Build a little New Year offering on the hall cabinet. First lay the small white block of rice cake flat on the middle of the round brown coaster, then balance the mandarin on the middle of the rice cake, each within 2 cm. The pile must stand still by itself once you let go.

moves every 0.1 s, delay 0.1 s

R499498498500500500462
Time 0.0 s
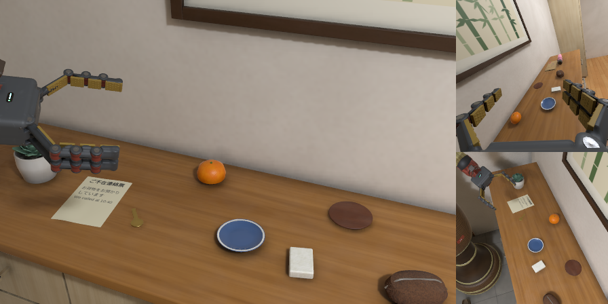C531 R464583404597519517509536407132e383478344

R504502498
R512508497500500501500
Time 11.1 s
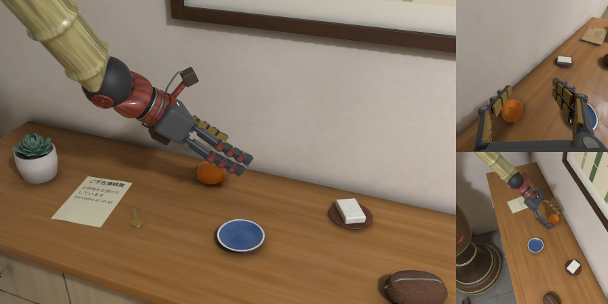C531 R500622447572563530538500408095e412495373

R460513512500495499500
R471511508
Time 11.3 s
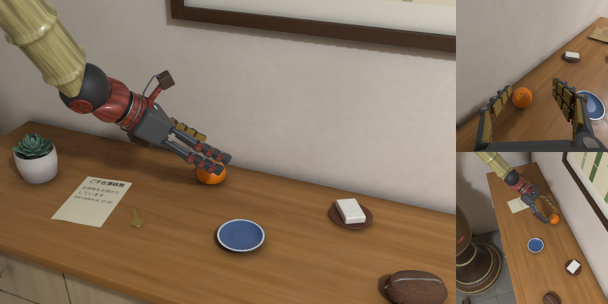C531 R490625450571562533543500410095e409496375

R485506503501499500500
hold
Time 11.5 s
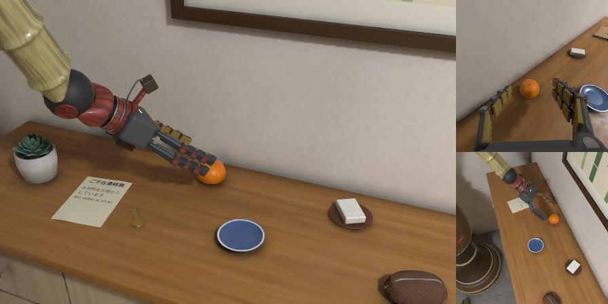C531 R485627452571562534543499410095e407497377

hold
hold
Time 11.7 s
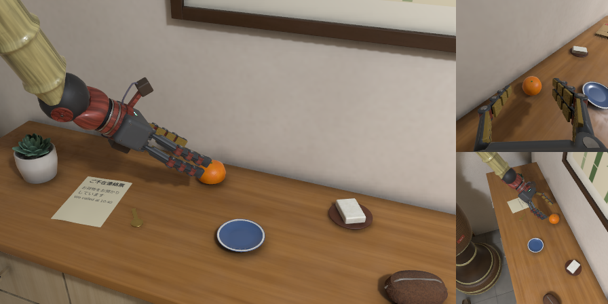C531 R485628452571562535544500410095e407497377

hold
hold
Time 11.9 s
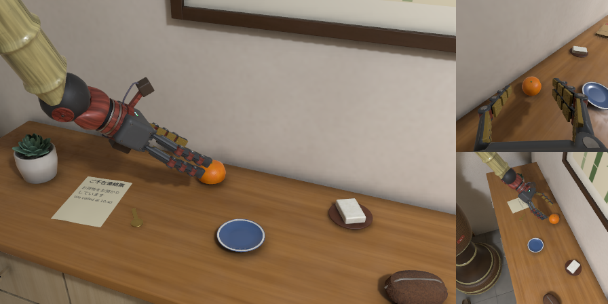C531 R485628452571562535544500410095e407497377

R503503501500500500483
R508509503
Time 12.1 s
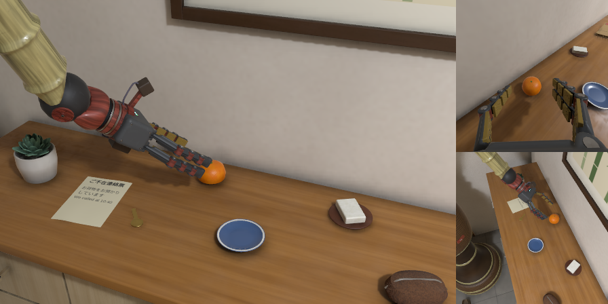C531 R485628452571562535544500410095e408497377

R514517506
R517520508
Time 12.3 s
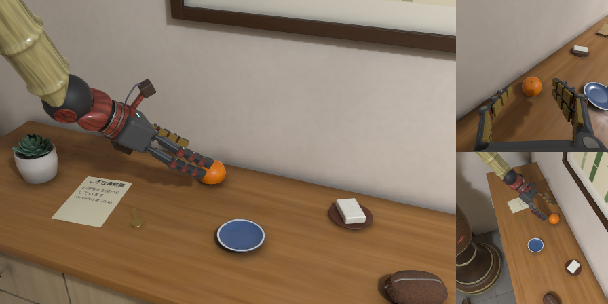C531 R487631453571562534544500410092e410500379

R515520507
R511516505
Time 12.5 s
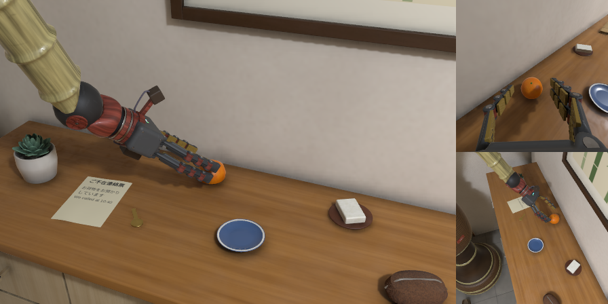C531 R491635455570562534544500410078e413505382

R507510502
R504505500
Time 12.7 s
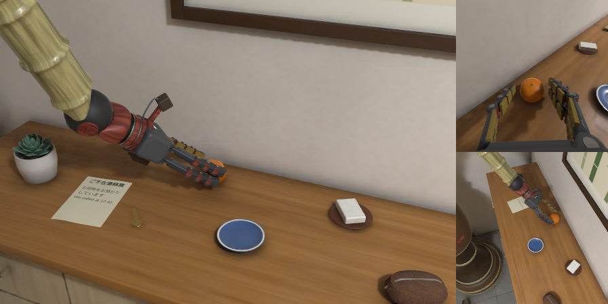C531 R493639457570562534544500410078e415507384

R501501500
hold
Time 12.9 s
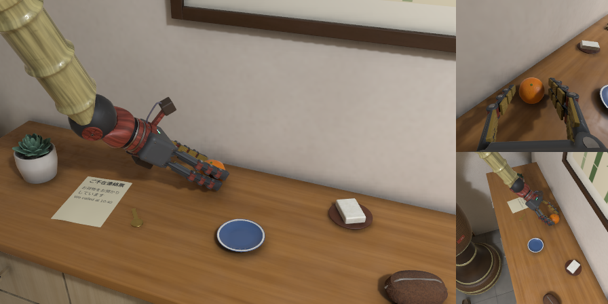C531 R494640457571562535544500410078e415508384

hold
hold
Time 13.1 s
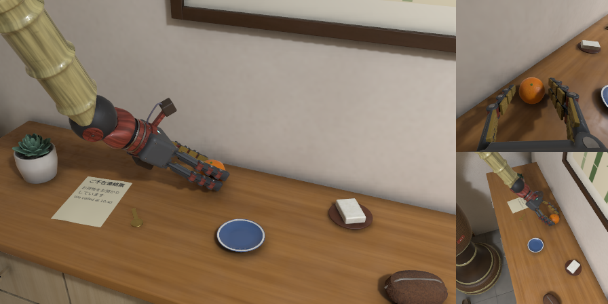C531 R494640457571562535544500410078e415508384

R500498498500500500477
hold
hold
